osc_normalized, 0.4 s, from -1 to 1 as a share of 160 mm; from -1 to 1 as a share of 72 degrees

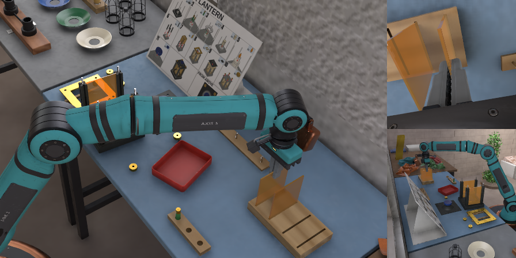R 577 -678 958, 0 0 -100, 39 92 0, 3. Base. Camera -427 -956 2105, 63 33 -70, 50 -86 4

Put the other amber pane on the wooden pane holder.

[0.001, -0.003, -0.001, -0.001, 0.000, -0.003, 0.19, 0.000, 0.000, 0.000]
